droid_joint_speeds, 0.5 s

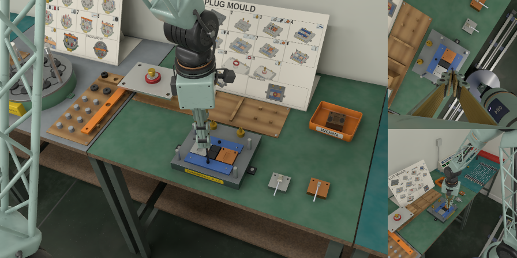R joints 12 22 131 0 27 -125, 552 -114 914, 0 0 -100, -92 -38 0, 3. Torso joints 34. Base. Camera -55 -458 1672, 60 36 -72, 44 -90 -9

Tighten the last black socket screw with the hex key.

[0.00, 0.02, 0.01, 0.00, -0.03, -0.18, 1.00, 0.000, 0.000, 0.000, 0.000]
